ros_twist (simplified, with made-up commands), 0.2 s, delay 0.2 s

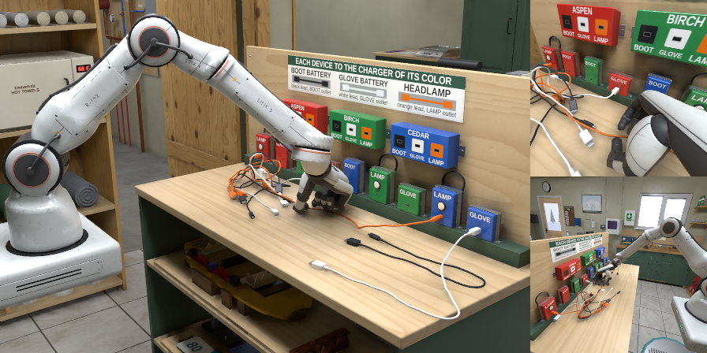R 705 -114 -2, -5 44 -89, 99 15 2, 7, tips 25 46 154, 25 88 156, 9 61 105, -14 57 94, -30 56 85. Base. Camera -276 -1300 570, 55 78 -30, 81 -58 -2

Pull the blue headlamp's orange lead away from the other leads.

twist: {linear: {x: 0.000, y: 0.000, z: 0.000}, angular: {x: 0.00, y: 0.00, z: 0.00}}
gripper: {position: 0.001}
thumb: {thumb_x: 0.000, thumb_y: 0.006, thumb_z: -0.002}
index: {index_x: 0.003, index_y: -0.014, index_z: 0.000}
middle: {middle_x: 0.000, middle_y: 0.000, middle_z: 0.000}
ring: {ring_x: 0.000, ring_y: 0.000, ring_z: 0.000}
little: {little_x: 0.000, little_y: 0.000, little_z: 0.000}
cmd_vel: {linear: {x: 0.000, y: 0.000}, angular: {z: 0.00}}
